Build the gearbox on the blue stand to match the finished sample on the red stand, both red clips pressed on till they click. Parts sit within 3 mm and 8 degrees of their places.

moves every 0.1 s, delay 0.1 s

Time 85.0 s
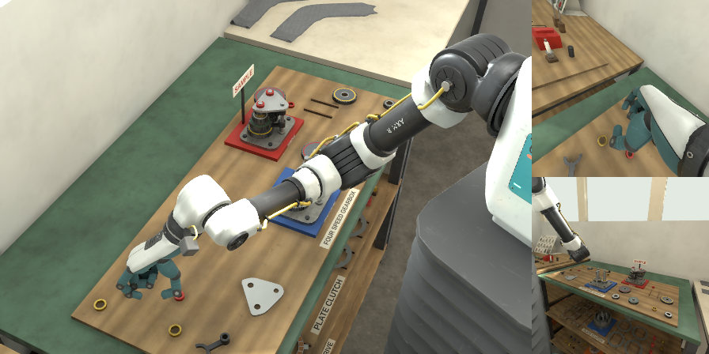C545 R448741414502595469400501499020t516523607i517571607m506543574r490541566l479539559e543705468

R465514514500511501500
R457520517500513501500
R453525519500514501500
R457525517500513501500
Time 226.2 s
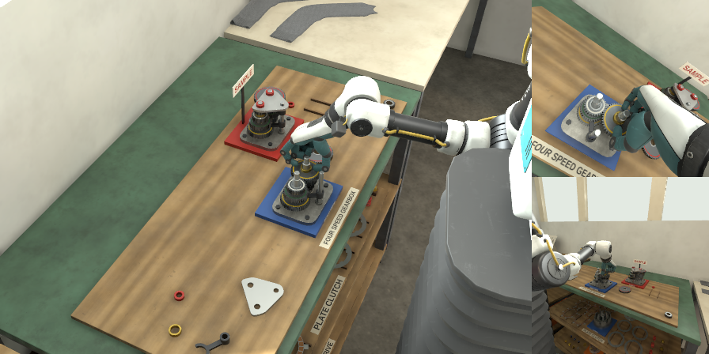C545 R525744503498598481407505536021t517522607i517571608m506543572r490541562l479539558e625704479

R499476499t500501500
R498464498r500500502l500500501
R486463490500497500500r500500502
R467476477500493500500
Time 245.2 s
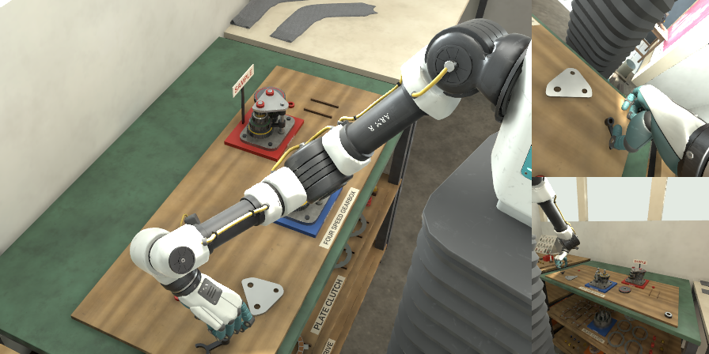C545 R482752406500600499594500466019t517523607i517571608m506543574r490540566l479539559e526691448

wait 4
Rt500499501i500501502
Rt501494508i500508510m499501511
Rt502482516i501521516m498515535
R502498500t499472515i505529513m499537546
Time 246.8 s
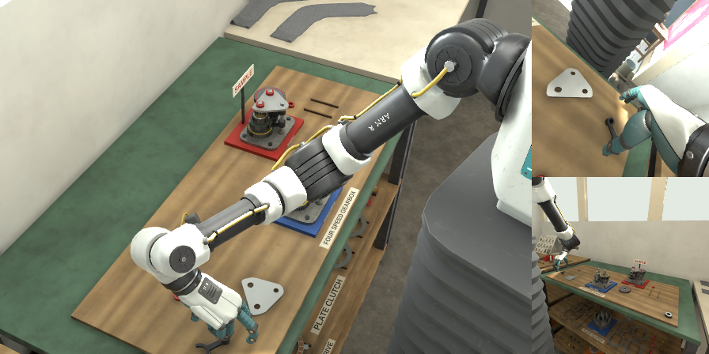C545 R482753407500600499594500466083t515498624i523594626m506597626r490540566l479539559e526691448

R501502498t500512500i500490500m500489500
R501502498t500514500i500489500m500488500
R501502499t500513500i500489500m500488500
R501505499t500511500i500489500m500488500
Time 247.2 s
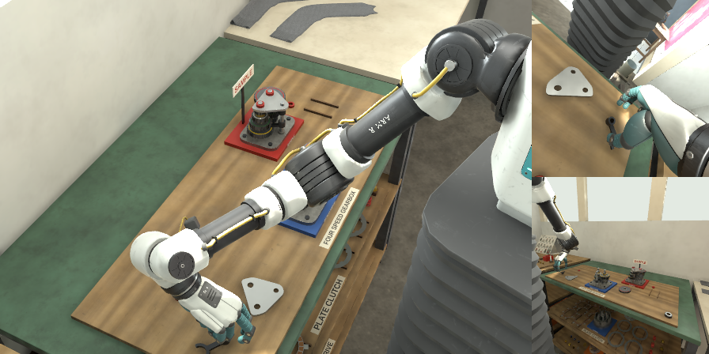C545 R482754406500600500594500467053t515515624i523582626m506583626r490540566l479539559e526692446

R501511499t500508500i500489500m500488500
R502514499t500502499i500498499m500498499
R502512500500499500500t500501500i500496500m500496500
R501508500t500502500i500497500m500497500
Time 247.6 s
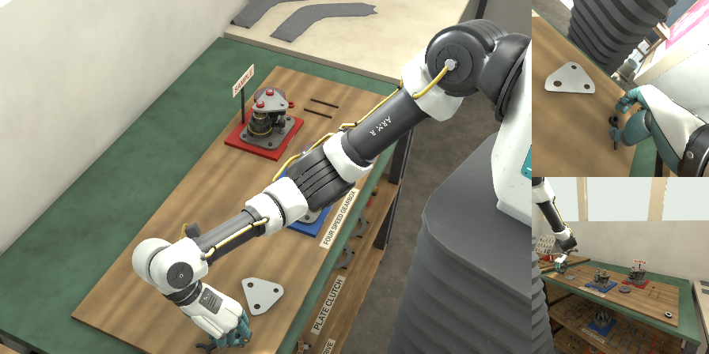C545 R482759406500600500595500467039t515521624i523574625m506574625r490540566l479539559e527693442

R501504500500500500500t500508499i500493499m500494499r500501498l500500498
R501501500t500502500i500498500m500499500r500501500l500500501
Rt500499500i500501500r500500501l500500501
hold
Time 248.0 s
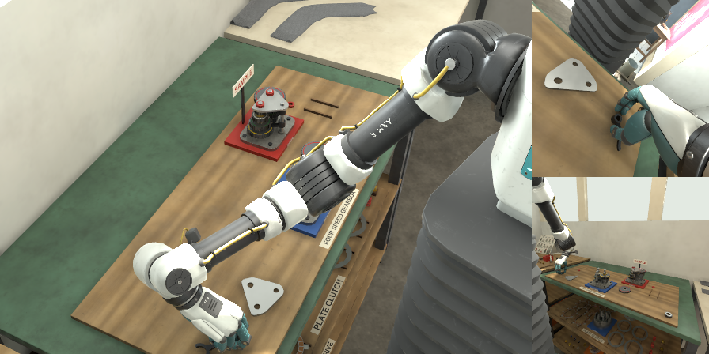C545 R482761406500600500595500467032t515524624i523570625m506571625r490540566l479539560e526693441

hold
Rt500504500i500496500m500495500
hold
Ri500496500m500495500
Rt500503500i500495500m500495500
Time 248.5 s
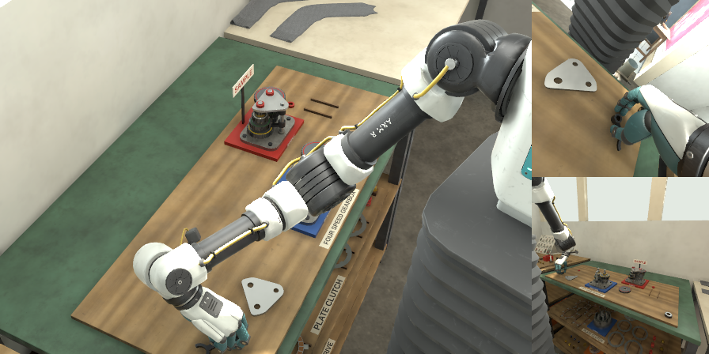C545 R482761406500600500595500467025t515527624i523566625m506566625r490540566l479539560e526693441

Rt500503500m500495500
Rt500503500i500495500m500495500
Rt500504500i500495500m500495500
Ri500495500m500495500
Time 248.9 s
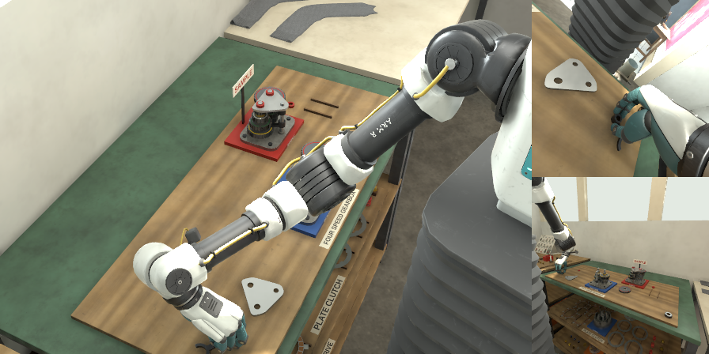C545 R482761406500600500595500467016t515530624i524561626m506560626r490540566l479539560e526693441

Rt500504500i500499500m500494500
Rt500503499i500498499m500498499
Rt500508497i499496498m500497497r500500498l500500498
Rt501510497i499494498m500496497r500500497l501500497
Ri499495499r500500497
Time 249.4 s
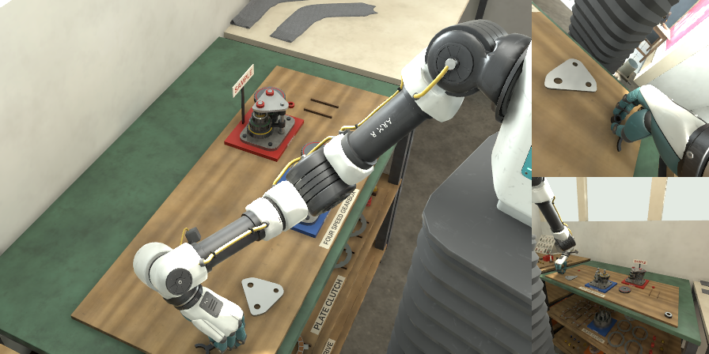C545 R482761406500600500595500467013t515531624i524559625m506558625r490540565l479539559e526693441

Rr500500497l501501497
Rr500500497
Ri499495498r500500497l500500498
Rr500500497l500500498
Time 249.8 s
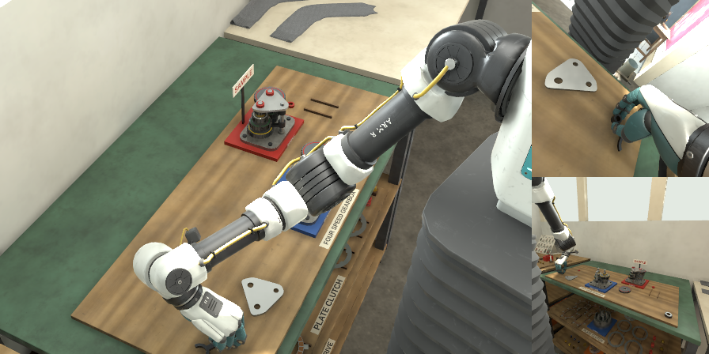C545 R482761406500600500595500467012t515532624i524559626m506558625r490540561l479540555e526693441

hold
Rt501510497r500501497l500501498
Rm500495498l500501498
Ri499494498
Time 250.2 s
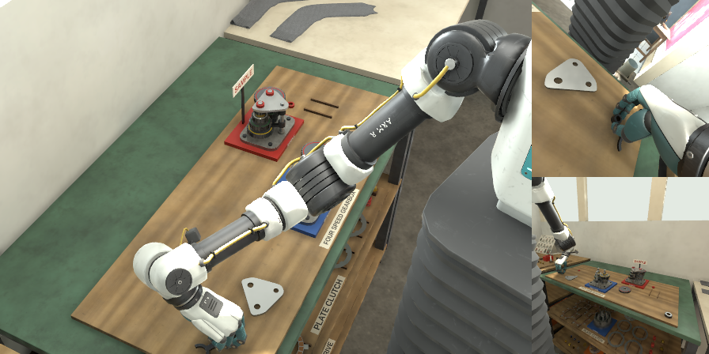C545 R482761406500600500595500467012t515532624i524559625m506558625r490541557l479541552e526693441

Rt501511497r500501499l500501499
Rl500501499
hold
Rr499501499
R501497500
R501494500
R501488499
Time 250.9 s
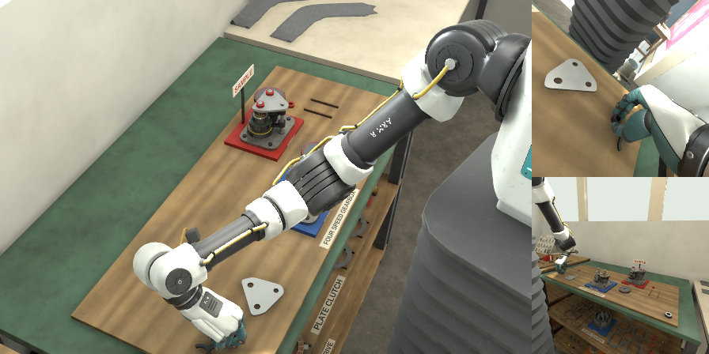C545 R482761406500600500595500467012t515532624i524559625m506558625r490542556l478542551e526693442

R502481499
R505474495500503500500
R510468488500508500500
R516462480500514500500
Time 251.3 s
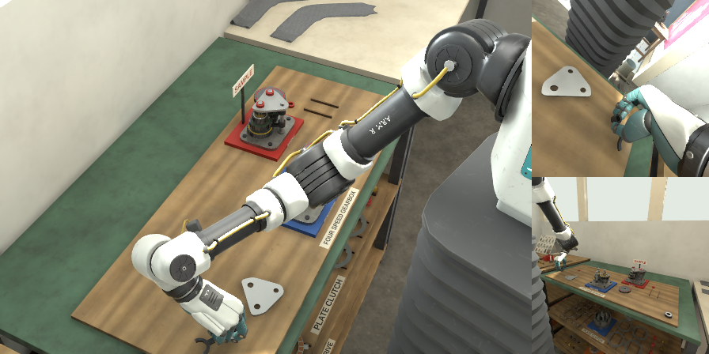C545 R483751404500600500593500463012t515532624i524559625m506558625r490542556l478542551e527692447

R523457472500518500500r500501500
R527456467500521500500t502513496i498493498m499494497
R529456464499523500500
R526462468499521499500
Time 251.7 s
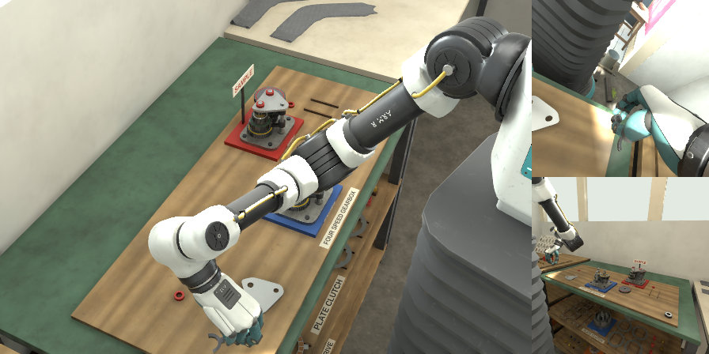C545 R493734391499600501579501439012t516532624i523559625m506558625r490543556l478542551e530692456

R522469473499517499500t501513496
R514480482500512499500
R507490491500506500500
hold
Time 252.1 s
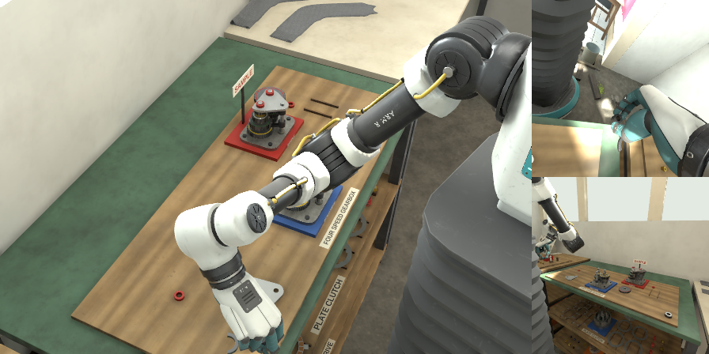C545 R499725383500600500567500426011t516532624i523559625m506558625r490543556l478542551e532693456

hold
hold
hold
hold
B500500495
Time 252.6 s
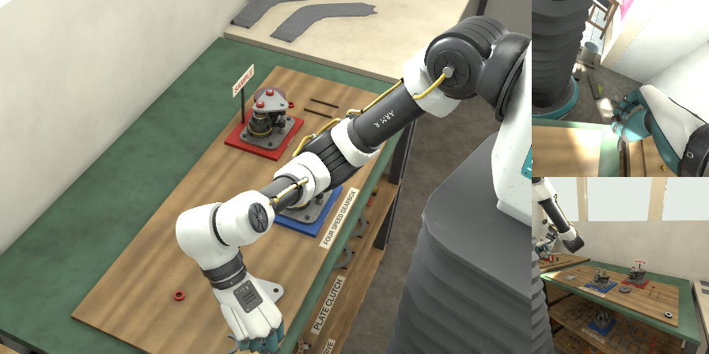C545 R499726383500600500567500426011t516532624i523559625m506558625r490543556l478542551e532693456

B500500487
B500500477
B500500468
B500500458
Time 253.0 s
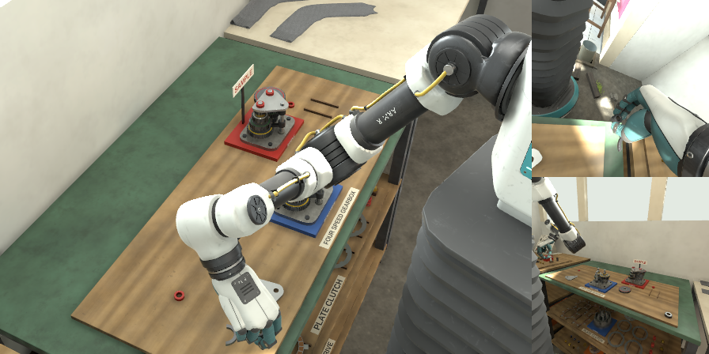C545 R498726390500600500562500422011t516532624i523559625m506558625r490543556l478542551e535693461

B500500450
B500500441
B500500435
B500500429
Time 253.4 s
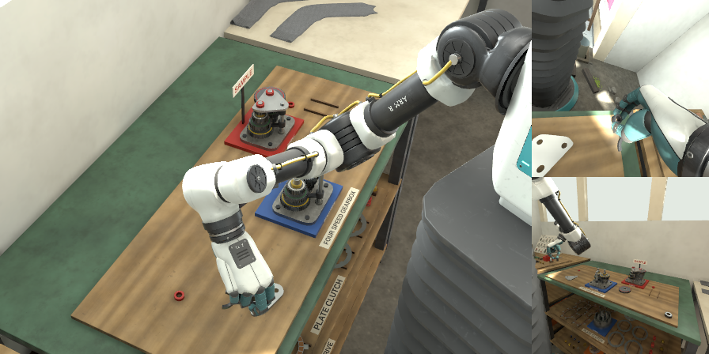C545 R496726409500600500549500413011t516532624i523559625m506558625r490543556l478542551e545693473

B500500424
B500500419
B500500417
B500500416
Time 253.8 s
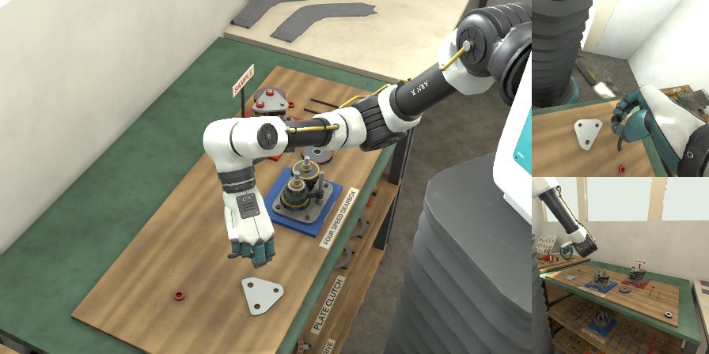C545 R500726434500600500527500404011t516532624i523559625m506558625r490543556l478542551e561693486

B500500415
B500500416
B500500418
Rt500513496m500495498 B500500421
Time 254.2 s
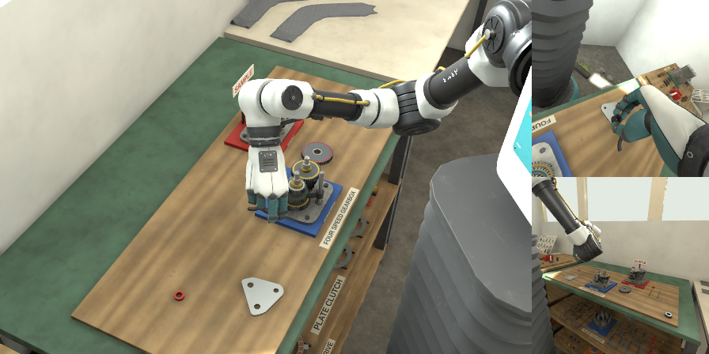C545 R509726460500600500503500400011t516532624i523559625m506558625r490543556l478542551e582693495

B500500426
B500500431
B500500437
B500500443
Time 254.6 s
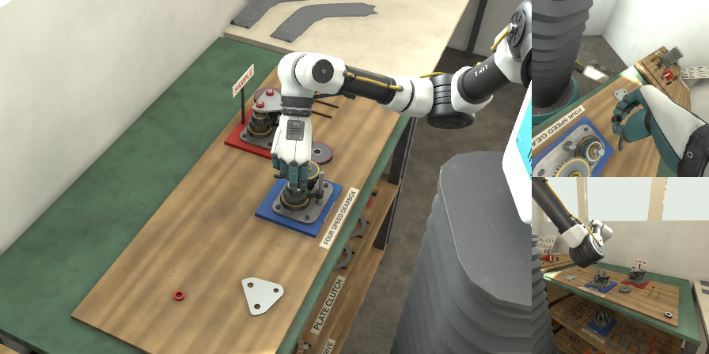C545 R522726480500600500483500401011t515533624i523559625m506558625r490543556l478542551e600693499

B500500452
B500500460
B500500470
B500500479
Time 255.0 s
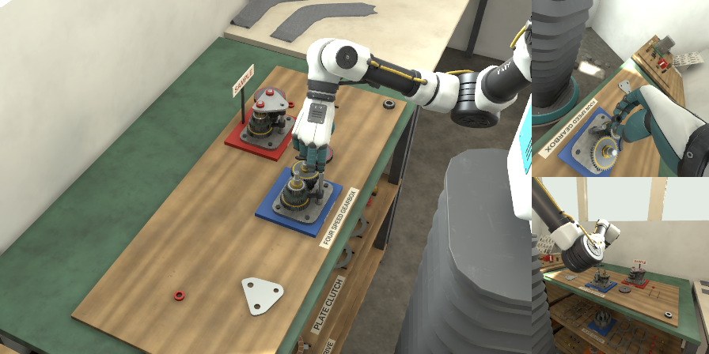C545 R532726490500600500471500404011t515533624i523559625m506558625r490543556l478542551e611693500

B500500489
hold
hold
hold
R499502499
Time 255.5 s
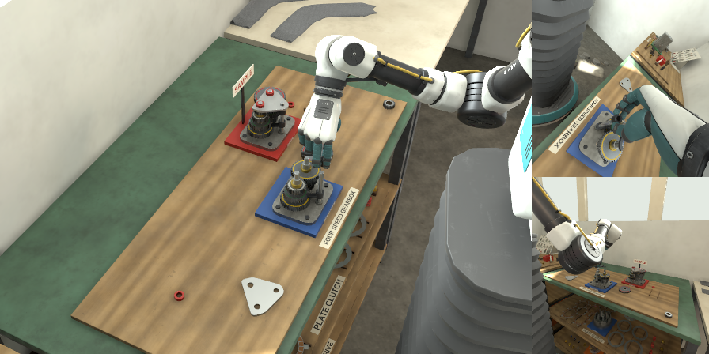C545 R533726491500600500469500405011t515533624i523559625m506558625r490543556l478542551e613693500

R498505498
R497507498
R498505498
R499503499
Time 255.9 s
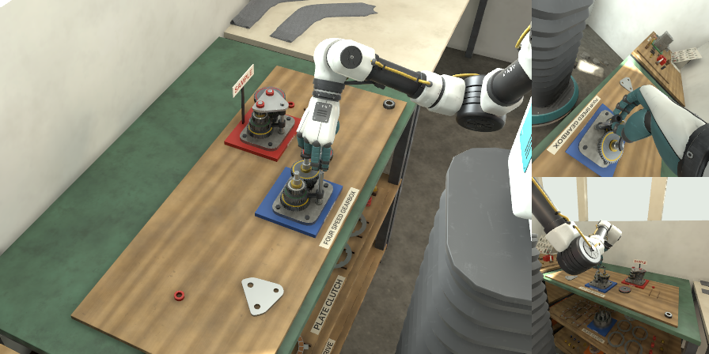C545 R532728491500600500469500405011t515533624i523559625m506558625r490543556l478542551e612695497

hold
hold
hold
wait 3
R500500499500502500500
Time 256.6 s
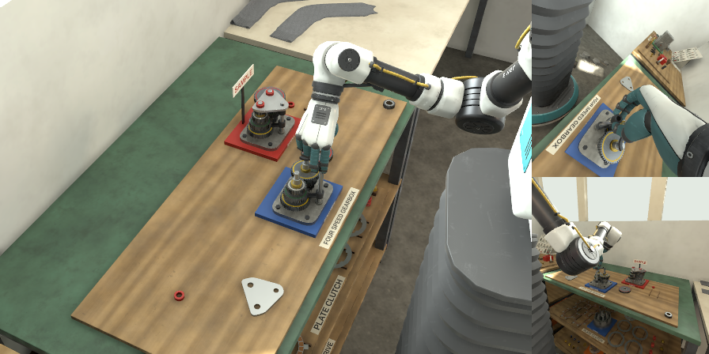C545 R532729491500600500469500405011t515533624i523559625m506558625r490543556l478542551e612695497

R501502499500503500500
R501506500500503500500
R501510499
R500512499
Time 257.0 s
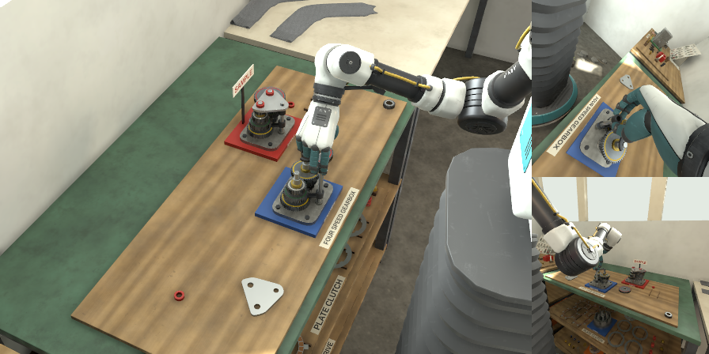C545 R532732491500600500466500406011t515533624i523559625m506558625r490543556l478542551e613696496

R500512499
R500512499
R500513498
R499511498
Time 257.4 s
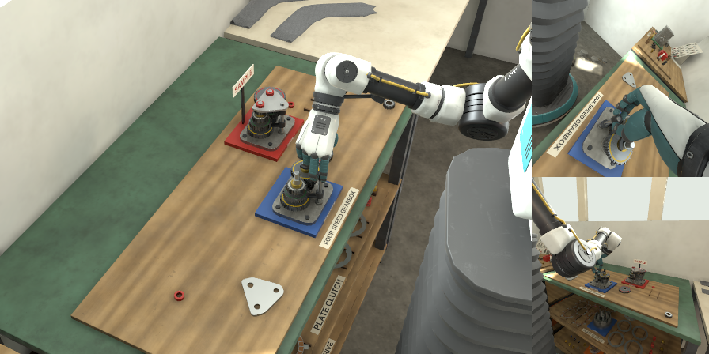C545 R533737491500600500466500406011t515532624i523559625m506558625r490543556l478542551e613697494

R499508499
R499504499
Rt502513496i499492497
hold
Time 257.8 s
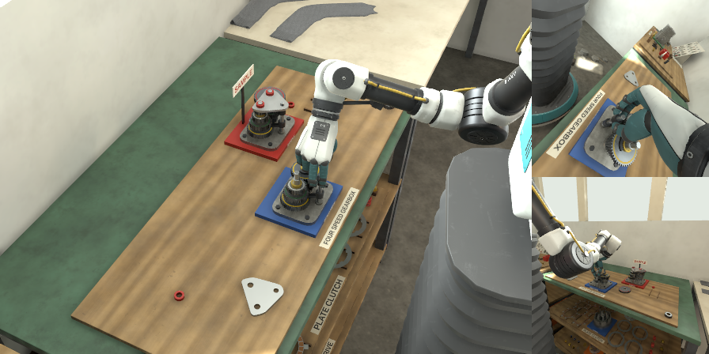C545 R532740491500600500466500406011t515532624i523559625m506558625r490543556l478542551e613698492

hold
Rt501507498i499497499m500497499
Rt499500500i499500500m500501500
Rt500498500i500502500m500502500
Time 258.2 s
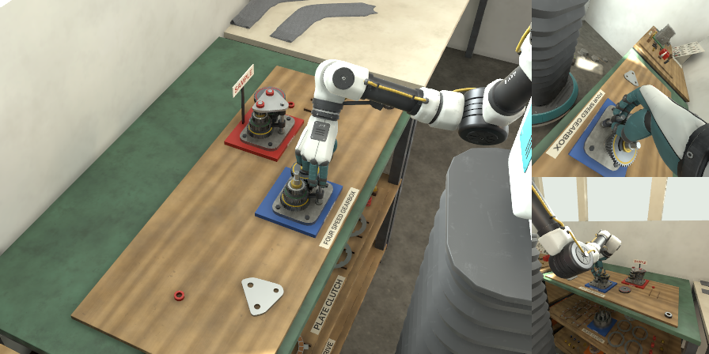C545 R532740491500600500466500406013t515531624i523559625m506558625r490543556l478542551e613698492

Rt500496500i500504500m500504500
Rt500494500i500508500m500509500r500499502l500499501
Rt500494500r500500504l500500503
Rt500498500r500499504l500499503
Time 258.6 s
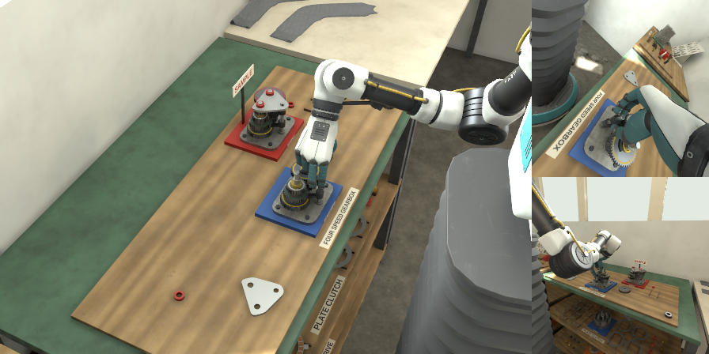C545 R532740491500600500466500406026t515525624i523566625m506566625r490542558l478541552e612698492

Rm501502500l501498506
R501494499r500497504
R501487499r500498504l500500503
R501476500500501500500r500499504l500500502
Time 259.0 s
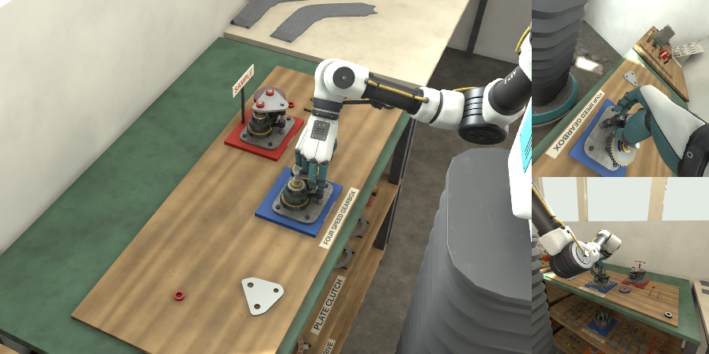C545 R532738491500600500466500406028t515525624i523568625m507568625r490540563l478540558e613697493

R501466501500504500500
R503467504500512500500
R506480509500524500500r500500501
R509493513500532500500
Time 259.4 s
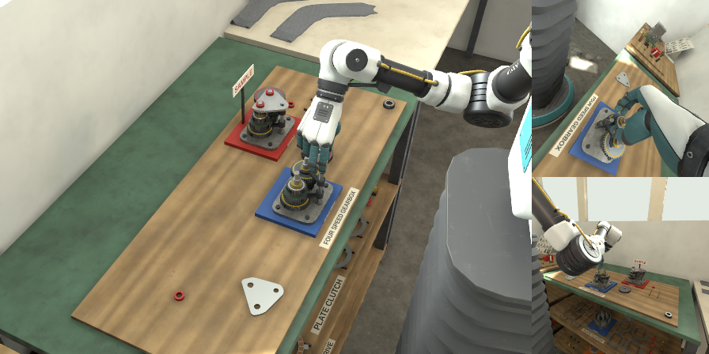C545 R534727493500600500450500413028t515525624i523568625m507568625r490540566l478539559e620691503

R510498515500534500500
R509500515500534500500
R509501515500534500500
R509501516500534500500
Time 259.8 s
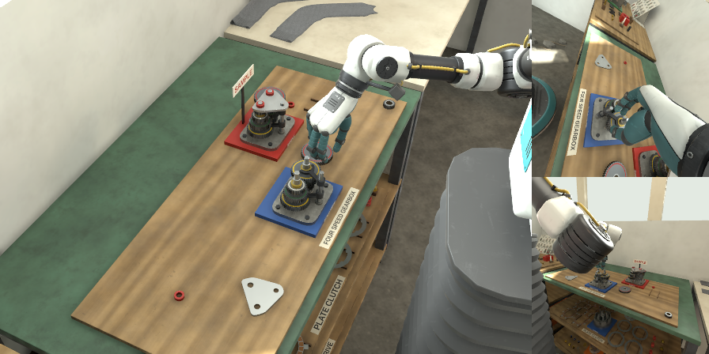C545 R538727500501600500416500446028t515525624i523568625m507568625r490540566l478539559e636681511

R510501517500535500500
R510501517501535500500
R510502517501535500500
R510502518501535500500
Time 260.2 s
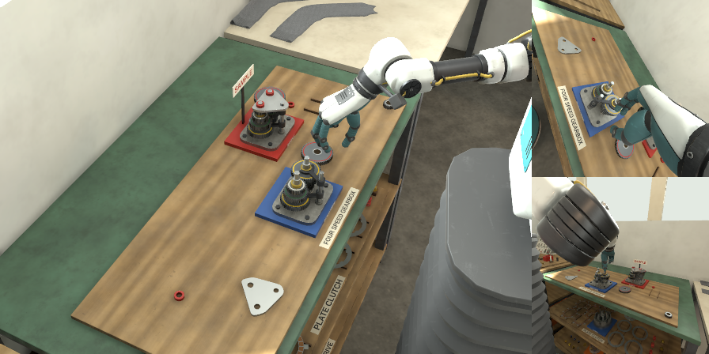C545 R542728507500600500400500493028t515525624i523568625m507568625r490540566l478539559e646676512

R511502519500534500500
R512503521500534500500
R513504523501535500500
R513504523501535499500
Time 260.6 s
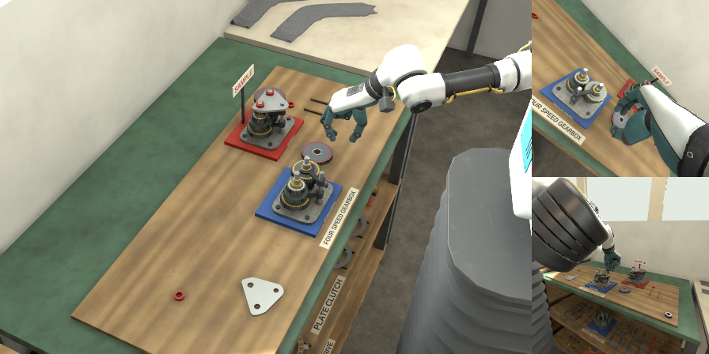C545 R547729516500600500408500540028t515525624i523568625m507568625r490540566l478539559e651678508

R513504524500535499500
R514504526500535499500
R515505528501535499500
R517506530501535499500
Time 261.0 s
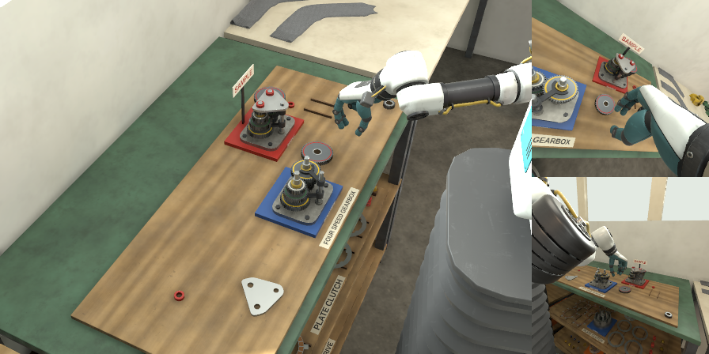C545 R553731527500600500438500578028t515525624i523568625m507568625r490540566l478539559e650682503

R518507532500534499500
R520509535500533499500
R521510538500533499500
R524512542501531499500
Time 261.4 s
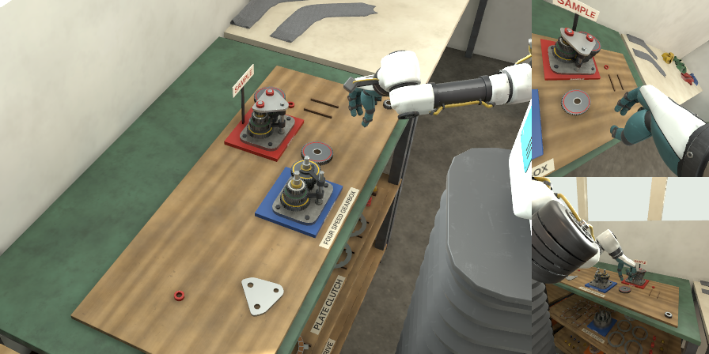C545 R562735541500600499480501598028t515525624i523568625m507568625r490540566l478539559e647681506

R526513545501529499500
R528516548501525500500
R529518551500522500500
R530520553500517500500
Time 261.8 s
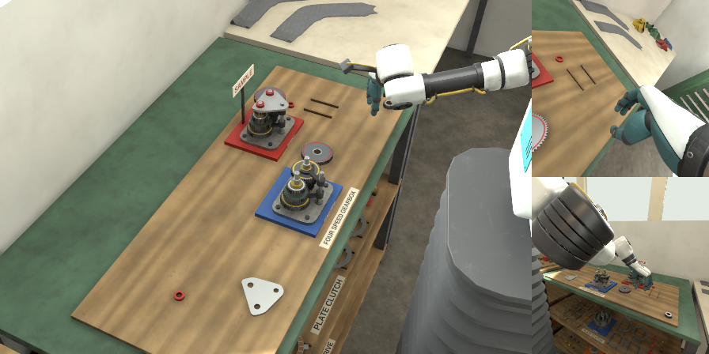C545 R573742561500600499516501599028t515525624i523568625m507568625r490540566l478539559e646675512

R529520553500511500500
R527519548501507499500
R523515539
R517512528501501500500
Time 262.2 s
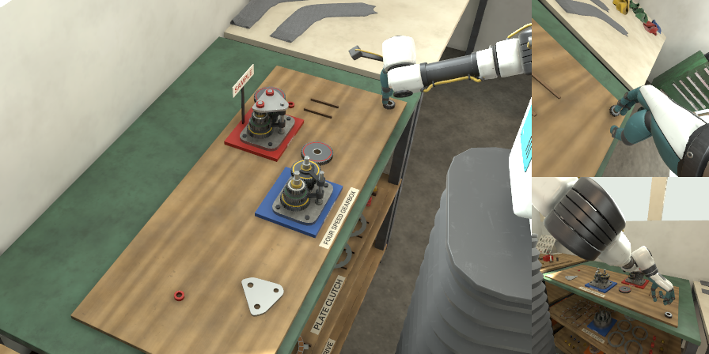C545 R585750580500600499528501596028t515525624i523568625m507568625r490540566l478539559e643674515

R511507518
R506504509
hold
hold
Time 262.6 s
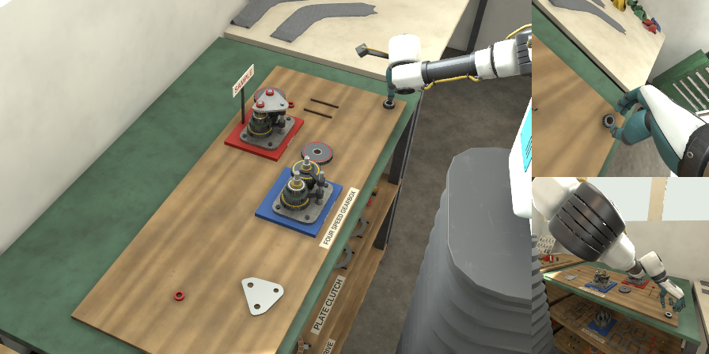C545 R588753586500600500528501596028t515525624i523568625m507568625r490540566l478539559e642674515

hold
hold
hold
R499502500t500494500i500506500m500506500
R499507500500501500500
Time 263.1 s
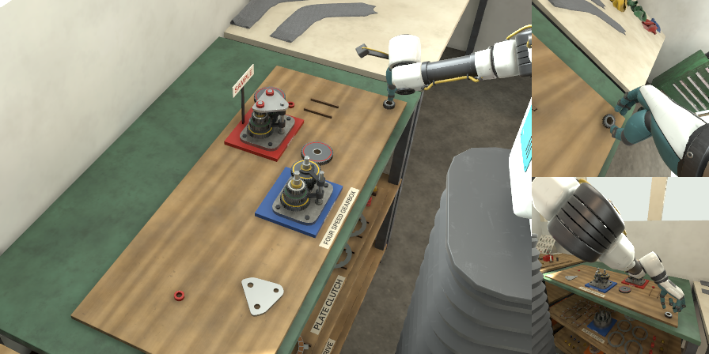C545 R588753586500600500528500596031t515524624i523569625m507570625r490540566l478539559e641675514

R499512499
R499515499
R499513499
R499510499
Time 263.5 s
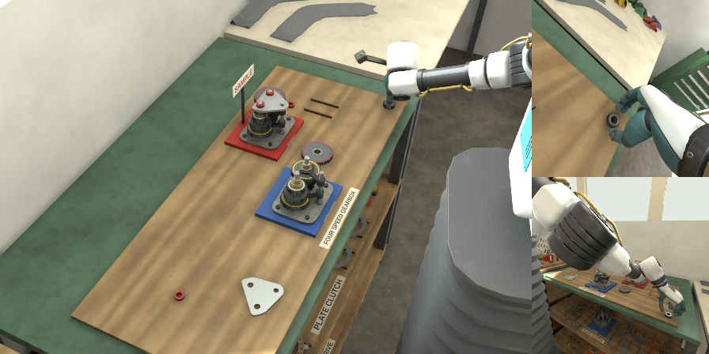C545 R588759586500600499529501596040t515520624i523574625m507574625r490540566l478539559e637681511

R500505499
R500503499
hold
hold
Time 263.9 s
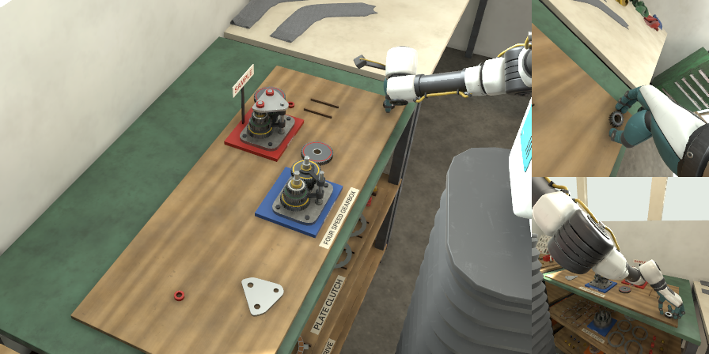C545 R588762586500600500529501596040t515520624i523574625m507574625r490540566l478539559e636683509

hold
Rt500505500i500495500m500495500
hold
Ri500495500m500495500
Rt500503500i500495500m500495500
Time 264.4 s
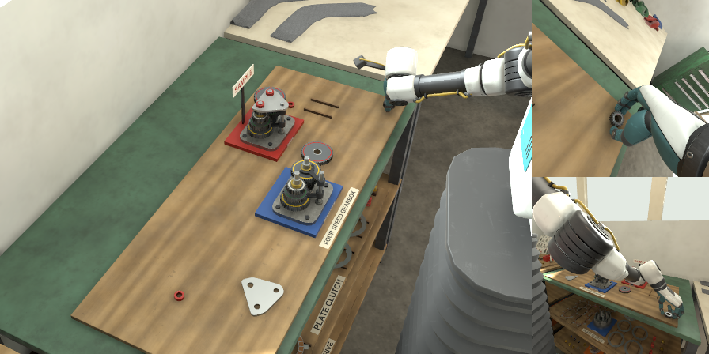C545 R588761586500600500529500596030t515524624i523569625m507569625r490540566l478539559e636683509

Rt500503500i500495500m500495500
Rt500503500i500495500m500495500
Rt500499500i500494500m500495500
Rt500504499i500498499m500498499
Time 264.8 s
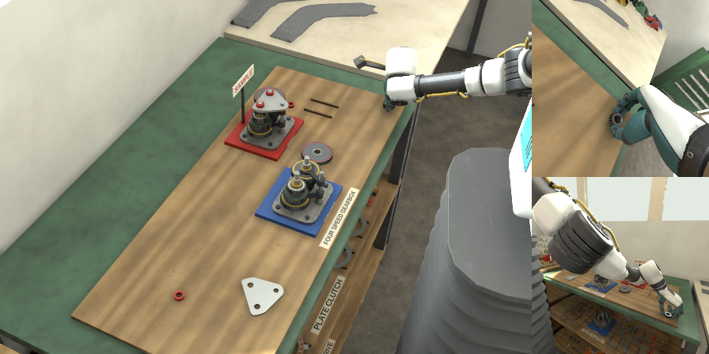C545 R588761586500600500529500596025t515525624i524564626m507564626r490540566l478539559e636682510

Rt501511498i499497499m499497498r500500498l501500498
Rt502517496i499496498m499496497r500500497
Rt501514497i499494498r500500497l501500497
Rt501514497i499492498m500493498r500500497
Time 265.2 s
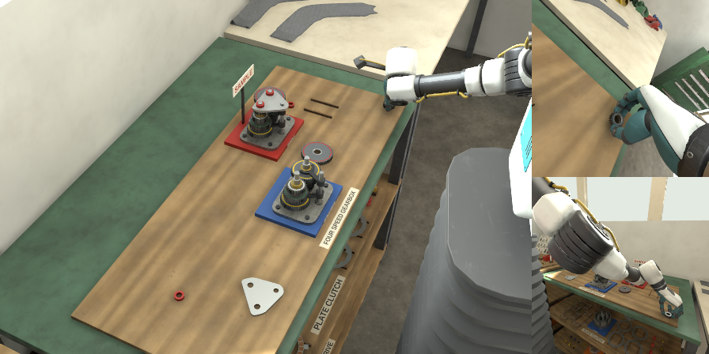C545 R588761586500600500529500596023t515527624i524565625m506565625r490540563l479539557e636683509

Rt501513497r500500497l501500498
Rr500500497l500500498
Rr500500497l500500498
hold
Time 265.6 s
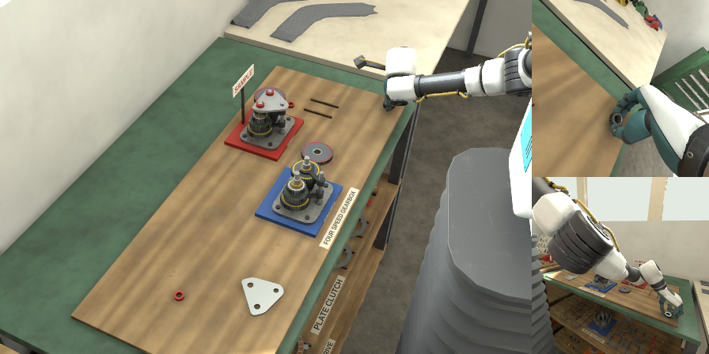C545 R588761586500600500529500596022t515527624i524564626m506564625r490540560l479540554e636683509

R499497499r500501497l500501498
R499494499
R500487499
R500481498r500501499l500501499
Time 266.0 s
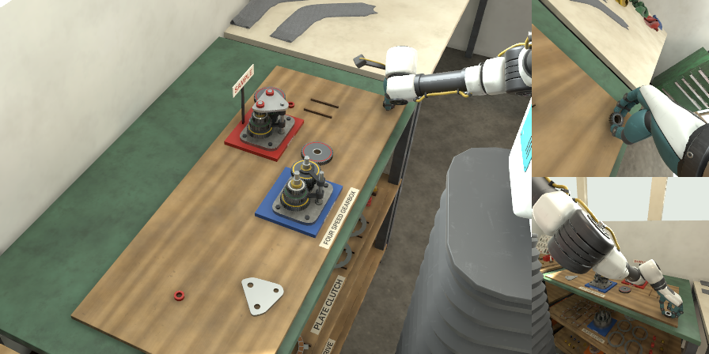C545 R588760586500600500529500596022t515527624i524564626m506564625r490540557l478541552e637681510

R495477492500495499500
R487478481500488499500
R479480469500481500500r499502499l500501499
R473482460500476500500
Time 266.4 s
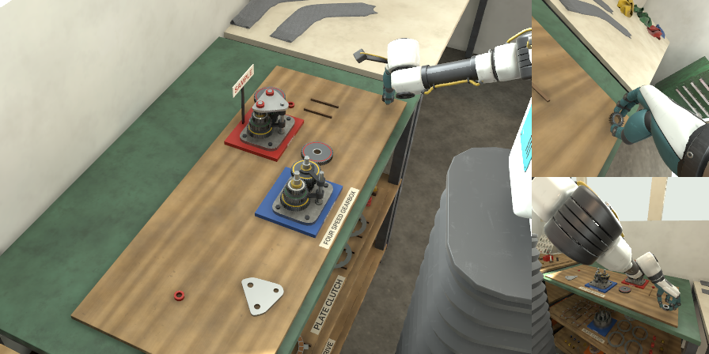C545 R583752580500600500514500599022t515527624i524564626m506564625r490542556l478542551e644673514

R469483455500473500500
R467484454499472500500
R467484454499472500500
R467484454499472501500
